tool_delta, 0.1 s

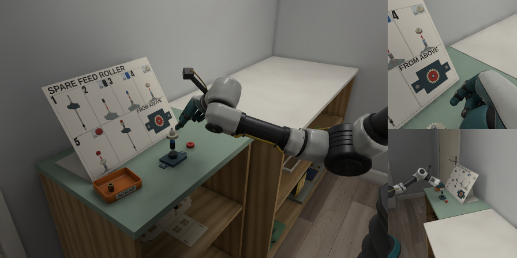R -45 387 804, -63 77 12, 14 -4 99, 28, tips 15 17 124, 15 77 126, 6 43 74, -10 40 66, -22 39 60. Base. Camera 524, 0 46 89, 100 1 0

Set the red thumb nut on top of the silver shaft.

R500499499500500500501t500499501i500502501m500500503r500500500l500500500 B500500500
